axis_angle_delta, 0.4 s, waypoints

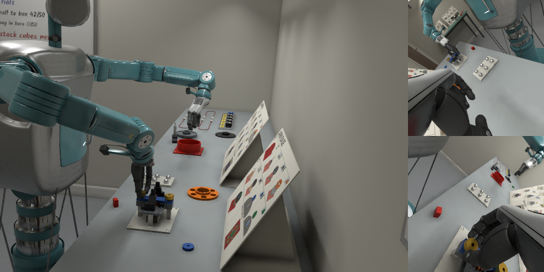R 397 -144 83, 0 0 -100, 4 100 0, 20, tips 15 30 125, 24 65 125, 5 65 125. L 469 397 146, 0 0 -100, 18 98 0, 20, tips 17 -22 106, 17 -72 107, 6 -43 74. Base. Camera 669 -1210 533, -9 97 -24, 99 11 7

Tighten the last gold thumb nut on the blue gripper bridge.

right position: 0.1 0.0 0.2; rotation: 0.00 0.00 1.00 45.2; gripper: 2.6; thumb: 0.0 -0.2 0.0; index: 0.0 0.3 0.0; middle: 0.0 0.4 0.0
left position: 0.0 0.0 0.0; gripper: 2.0; thumb: 0.0 0.0 0.0; index: 0.0 0.0 0.0; middle: 0.0 0.0 0.0
